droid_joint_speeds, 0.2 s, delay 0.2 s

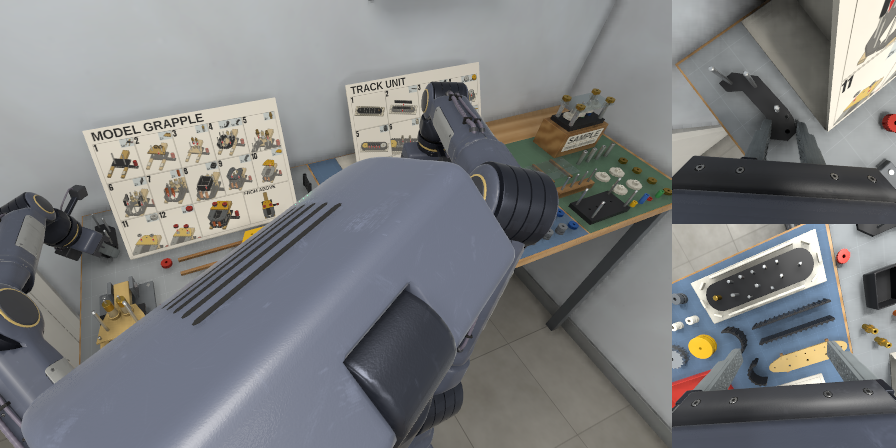R joints 0 12 -28 77 -12 83 -7, 411 -454 161, 0 0 -100, 34 94 0, 110. L joints 5 50 1 54 -1 59 125, 684 227 18, 28 -30 -91, -74 -68 0, 32. Torso joints 412. Base. Camera -67 44 749, 59 -34 -73, -47 -88 4

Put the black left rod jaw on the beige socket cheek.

[0.00, 0.01, 0.00, 0.00, 0.00, 0.00, 0.00, 0.00, 0.09, -0.75, 0.15, 0.84, -0.09, 0.02, -0.21, 1.00, 0.000, 0.000, 0.000, 0.00]
